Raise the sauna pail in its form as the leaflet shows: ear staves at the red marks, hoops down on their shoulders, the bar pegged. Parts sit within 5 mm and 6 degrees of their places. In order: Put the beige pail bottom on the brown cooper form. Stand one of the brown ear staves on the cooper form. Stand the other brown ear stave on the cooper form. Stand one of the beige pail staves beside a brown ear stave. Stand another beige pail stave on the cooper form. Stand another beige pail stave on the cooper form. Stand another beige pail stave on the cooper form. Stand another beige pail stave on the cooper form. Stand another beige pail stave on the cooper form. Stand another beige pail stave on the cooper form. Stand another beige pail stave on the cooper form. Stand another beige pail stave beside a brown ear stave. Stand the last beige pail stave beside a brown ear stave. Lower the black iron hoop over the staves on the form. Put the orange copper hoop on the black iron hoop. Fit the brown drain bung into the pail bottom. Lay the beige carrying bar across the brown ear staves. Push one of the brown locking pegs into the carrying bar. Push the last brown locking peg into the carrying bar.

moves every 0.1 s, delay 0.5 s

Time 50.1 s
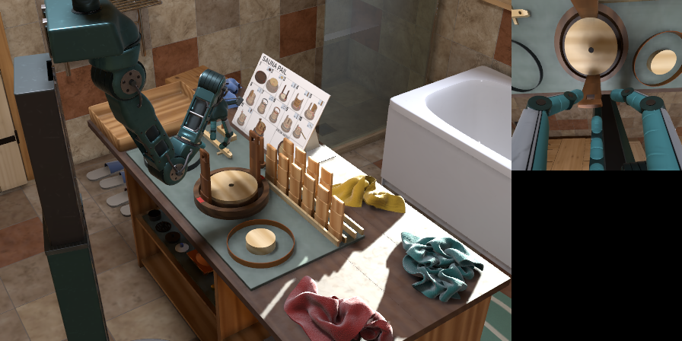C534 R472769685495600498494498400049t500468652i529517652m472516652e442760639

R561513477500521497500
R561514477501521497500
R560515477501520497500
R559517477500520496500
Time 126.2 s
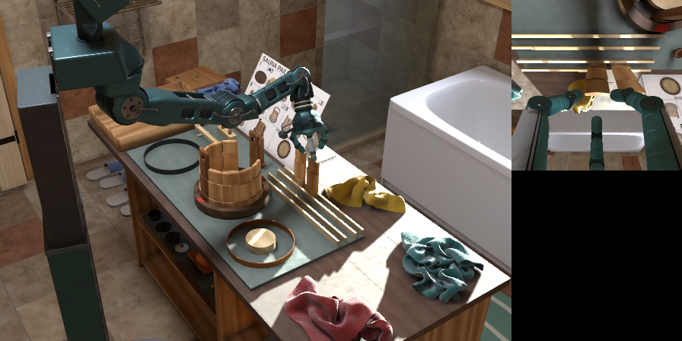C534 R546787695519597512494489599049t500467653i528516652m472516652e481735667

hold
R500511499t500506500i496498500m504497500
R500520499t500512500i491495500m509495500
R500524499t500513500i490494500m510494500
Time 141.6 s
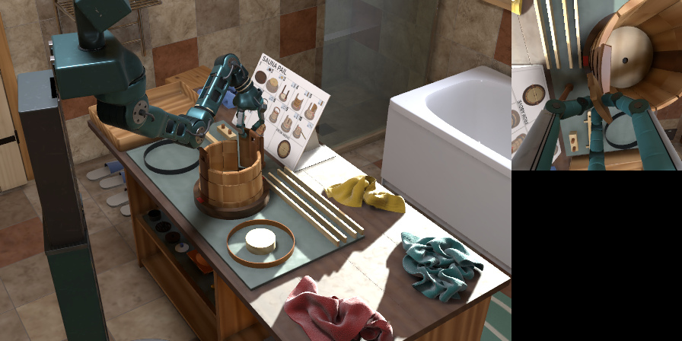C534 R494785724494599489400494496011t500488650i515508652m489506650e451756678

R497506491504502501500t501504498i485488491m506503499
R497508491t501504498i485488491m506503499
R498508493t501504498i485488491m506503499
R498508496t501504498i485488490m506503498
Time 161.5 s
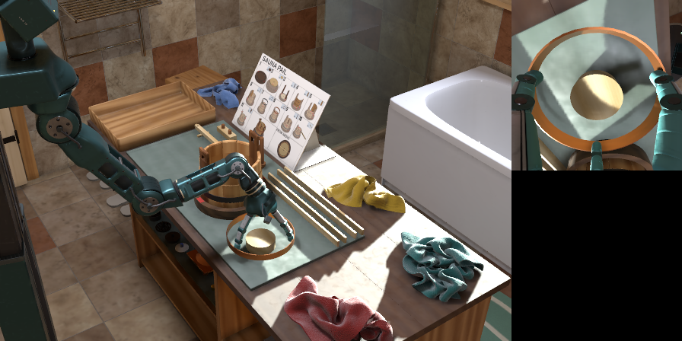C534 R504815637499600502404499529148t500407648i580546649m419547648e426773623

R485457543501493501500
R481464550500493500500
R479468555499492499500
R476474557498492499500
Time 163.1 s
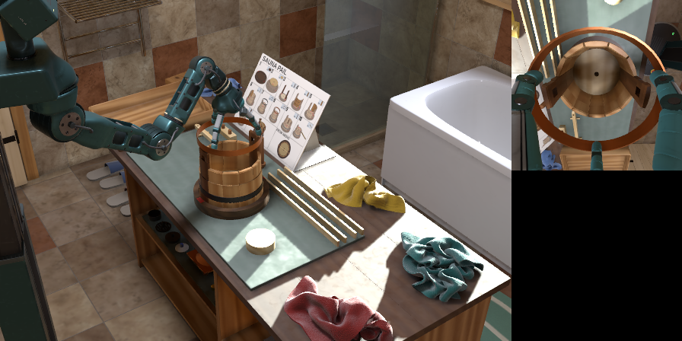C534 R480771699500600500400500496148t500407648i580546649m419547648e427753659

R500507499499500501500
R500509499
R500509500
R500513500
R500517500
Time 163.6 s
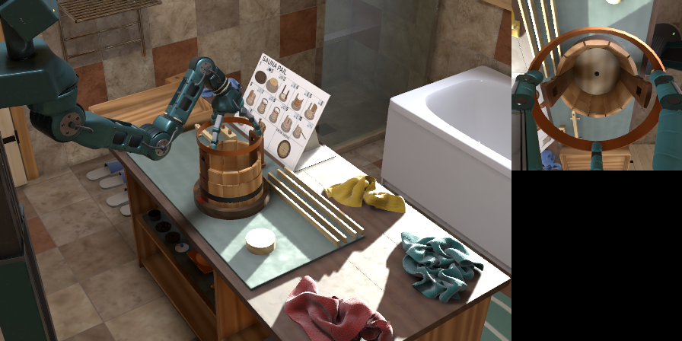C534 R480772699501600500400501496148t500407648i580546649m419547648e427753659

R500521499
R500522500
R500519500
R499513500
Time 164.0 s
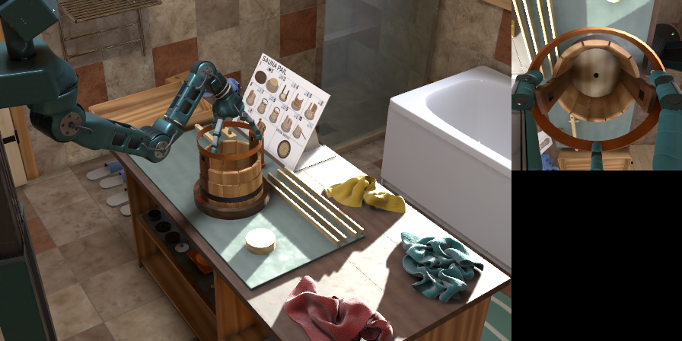C534 R481776698500600499400500496148t500407648i580546649m419547648e426755658

R499508500
R499506500
R500502500
hold
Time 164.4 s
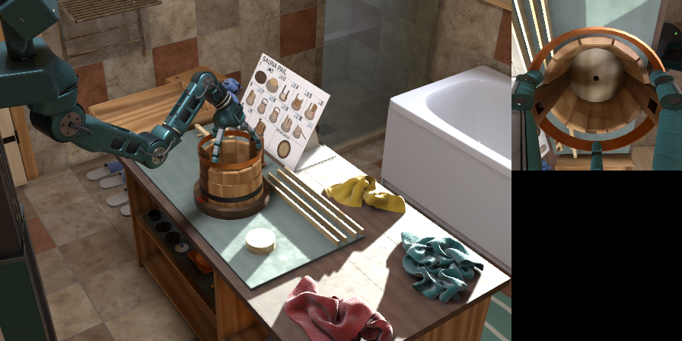C534 R481785698500600499400499496148t500407648i580546649m419547648e424759656

hold
Rt500506504i491495504m509495504
Rt500512505i486492504m514492504
R500498500t500514504
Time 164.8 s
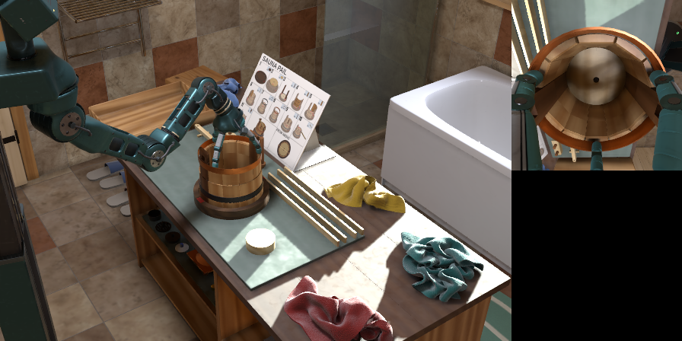C534 R480788698500600499400500496148t500407648i580546649m419547648e423760655

R500498499t500510501i492495501
R500491500t500504500i492495500m507496500
R500483500i490494500m511494500
R500474500t500503500i490494500m511494500
R500472499t500508500i490494500m511494500
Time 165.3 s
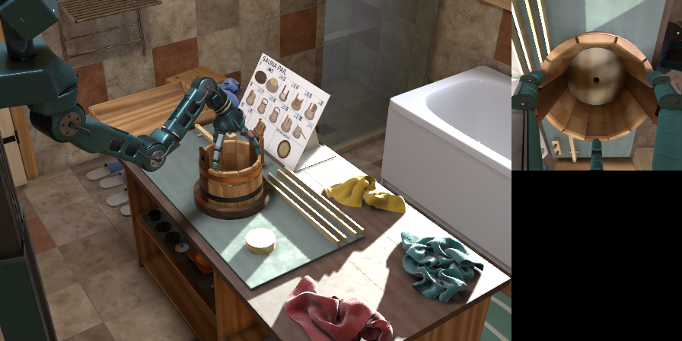C534 R480788698500600499400500496148t500415652i571541652m429541652e423760655

R500474500t500511500i490494500m511494500
R500482500t500511500i490494500m511494500
R500490500t500510500i490494500m511494500
Rt500509500i490494500m511494500
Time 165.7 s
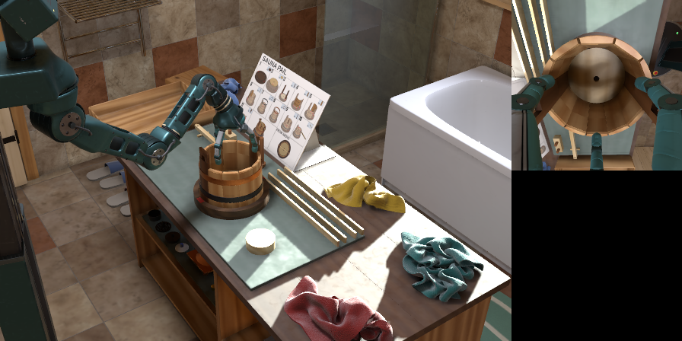C534 R481783698500600499400500496127t500422652i559534652m440534652e424757657

Rt500509500i490494500m510494500
Rt500510500i490494500m510494500
Rt500510500i490494500m510494500
Rt500510500i490494500m510494500
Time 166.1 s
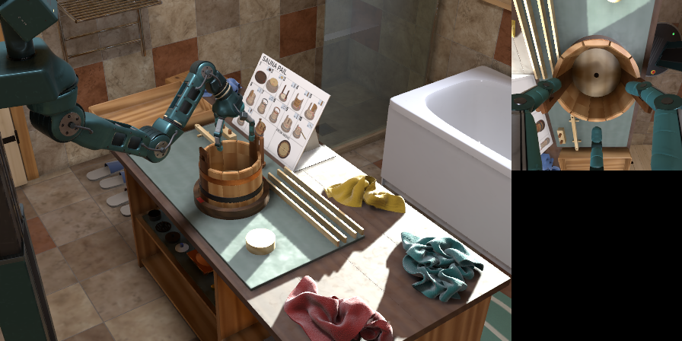C534 R481773698500600499400500496099t500435653i547527652m453527652e426754659

Rt500512500i491495500m509495500
R500498500t500512500i496497500m504498500
R500492500t500512500i497498500m503498500e500492500
R500484500t500512500e500484500
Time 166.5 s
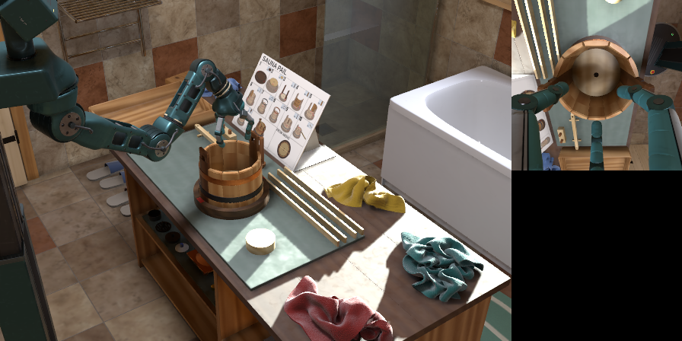C534 R481773698500600499400500496073t500447653i535520653m465520652e426754659

R500480500t500503499i493496498m506496498e499480500
R499483500t500501500i499500500m501500500e499483499
R499490500t500502500i499500500m501500500e499489499
R500497500t500507499i496497499m504498499
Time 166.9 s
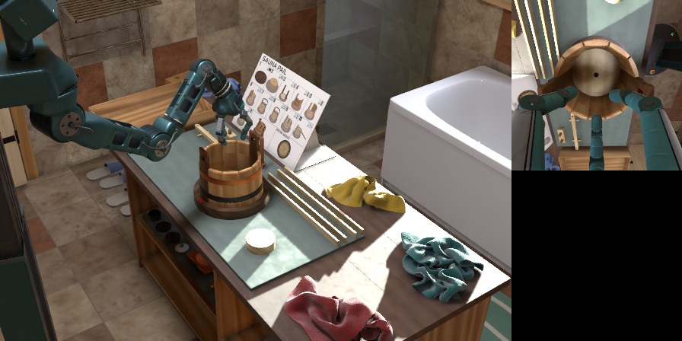C534 R481773698500600499400500496049t500462653i526515653m474515652e427753659

Rt500501500i501501500m499501500
Rt500501501m498501501
Rt500499501
hold
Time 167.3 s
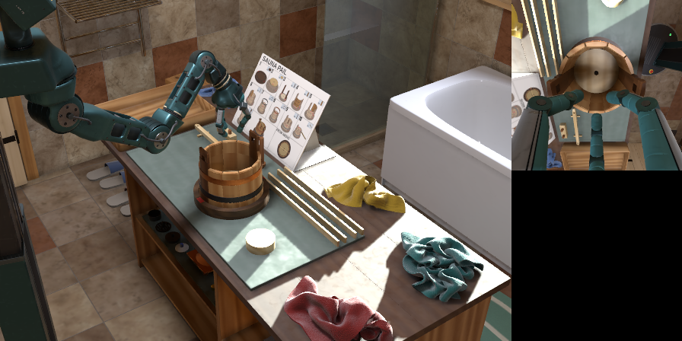C534 R480765698500600499400500496040t500468652i523513652m477513652e426745659

R502495495500502500500
R506488488500504500500
R513484476500507501500
R520485463499511501500
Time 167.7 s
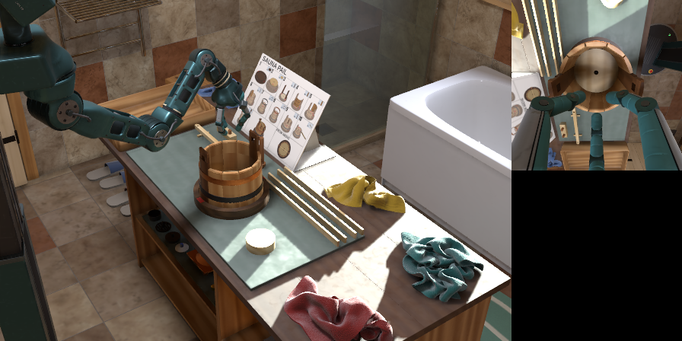C534 R481765698500600499400500496038t500471653i523513652m477513652e426745659

R525489452499514502500
R528492445499516502500
R529495441499517502500
R529498441498517502500
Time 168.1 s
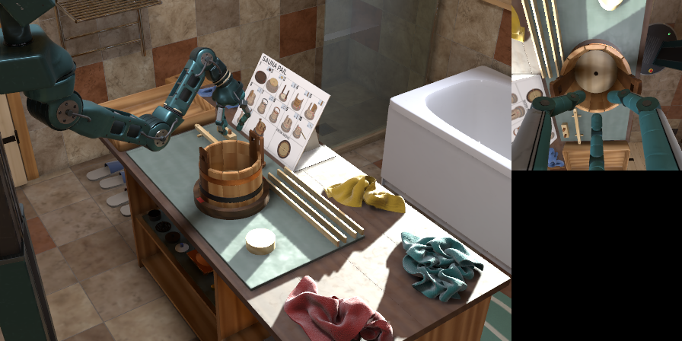C534 R482762695500600499400500500039t500471653i524514652m476514653e429744657

R528500441498517502500
R527501441499517501500
R527502440499517500500
R526502440499516500500
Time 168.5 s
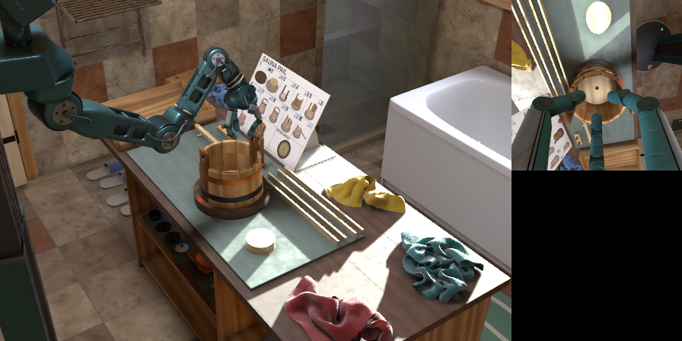C534 R493758675497600499402497520039t500471653i524514652m476514653e438742648

R525501440499516500500
R525501440499516500500
R524502440499516499500
R523502440499516499500
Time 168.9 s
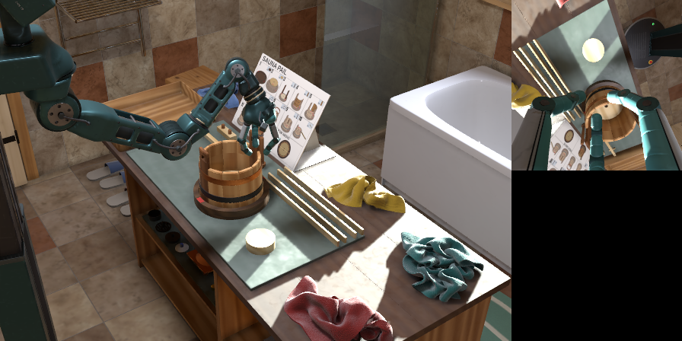C534 R505758650494600498410495544039t500471653i524514652m476514653e447740636

R523502439499516498500
R522501439499516497500
R520502440500515497500
R518501443500514497500
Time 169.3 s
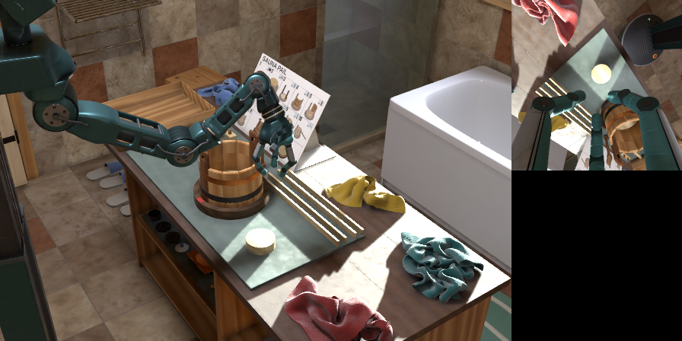C534 R516758624493600499423495564039t500471653i524514652m476514653e453735623

R514501452499512496500
R510500464499509496500
R506500479500505498500
R504500489500503499500
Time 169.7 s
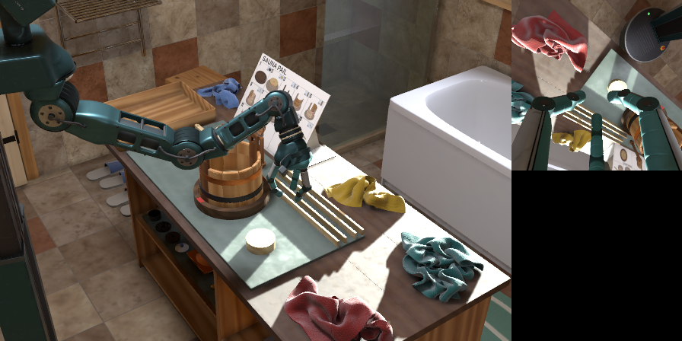C534 R526759599495600500440497580039t500471653i524514652m476514653e459727609

R502500496
hold
hold
hold
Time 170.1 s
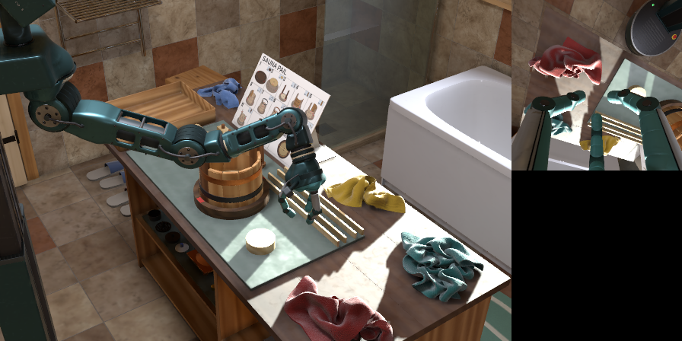C534 R532760580499600500454499589039t500471653i524514652m476514653e461720601

hold
B500500504
B499500510
B499500519
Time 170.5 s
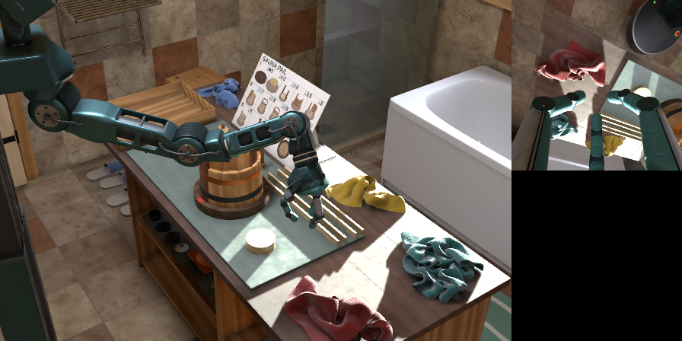C534 R533760578500600500455500589039t500471653i524514652m476514653e461719600

B499500526
R499500502 B498500533
R500500502 B497500539
B497500545
B497500551
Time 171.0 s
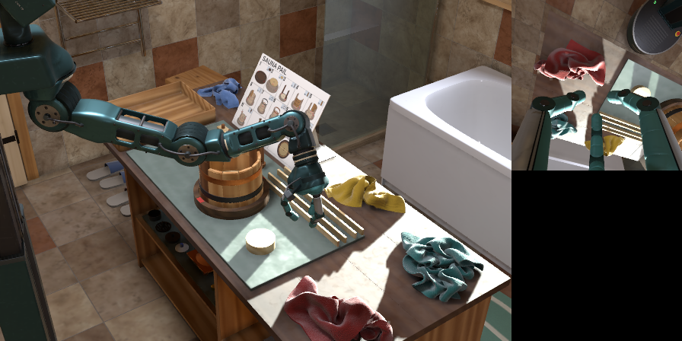C534 R533760581500600500454500589039t500471653i524514652m476514653e461719603

B497500557
R500500501 B497500563
B496500567
B496500571
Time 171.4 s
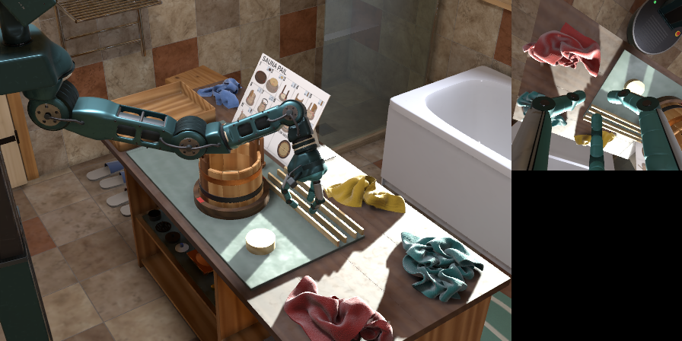C534 R533760599500600500445500583039t500471653i524514652m476514653e460719614

R499499501 B496500575
B496500579
B495500582
B495500585
